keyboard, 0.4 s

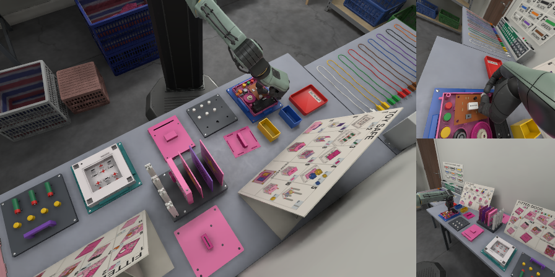R 251 742 573, 0 100 4, 100 0 0, 0, tips 23 41 129, 25 66 131, 8 53 80, -13 50 71. Base. Camera 770, 1 89 45, 100 -1 0

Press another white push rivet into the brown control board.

> a1 f6 thumb 0 2 -1 index 0 -1 -1 middle 0 1 -3 ring 0 1 -2
